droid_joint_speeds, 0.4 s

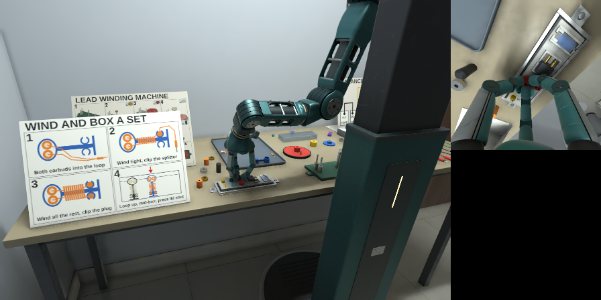R joints -98 12 84 -40 -98 -91, 99 366 40, 0 -1 -100, -100 -6 0, 10, tips 0 -13 152, 13 7 152, -11 6 152. Torso joints 771. Base. Camera -636 615 468, 88 -24 -40, -26 -97 1

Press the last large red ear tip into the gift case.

[0.00, 0.00, -0.05, 0.00, 0.03, 0.03, 1.00, 0.000, 0.023, -0.013, -0.028, -0.015, -0.018, 0.025, -0.015, -0.018, 0.000, 0.000, 0.000, 0.000]
